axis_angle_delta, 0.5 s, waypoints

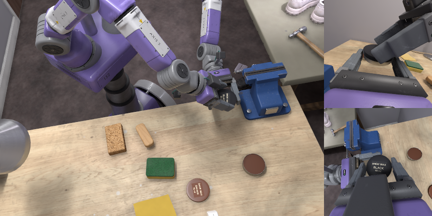R 607 -4 164, 50 50 -70, 71 -71 0, 75. L 607 -4 128, 71 -71 0, -71 -71 0, 83. Camera 801 -473 920, -38 36 -85, 79 60 -10

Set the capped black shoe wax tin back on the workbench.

right position: -4.0 -3.0 5.0; rotation: -0.01 -0.01 -1.00 5.9; gripper: 6.5
left position: 0.1 0.1 -0.1; rotation: 0.75 -0.02 0.66 0.3; gripper: 9.4
